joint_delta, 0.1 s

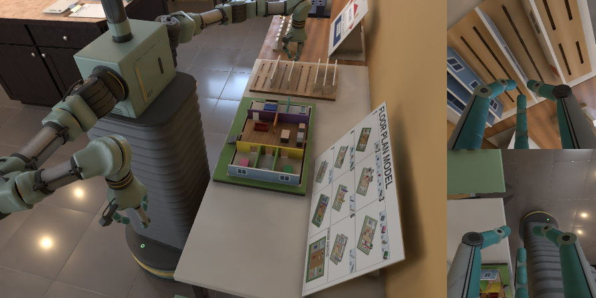R joints 113 93 -100 132 -126 126 20, 280 -431 210, 0 0 -100, -91 42 0, 44, tips 0 -30 147, 26 15 147, -26 15 147. L joints 70 70 -66 53 -135 113 131, 439 659 111, -3 -1 -100, -100 -9 4, 22, tips 0 19 146, 16 -9 146, -16 -9 146. Torso joints 388. Base. Camera 726 -774 928, -32 64 -70, 92 38 -8

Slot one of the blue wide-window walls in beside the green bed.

R500500500500500501500501t500500500i500500500m500500500 L471496511496513468517501t500500500i500500500m500500500 B500500500
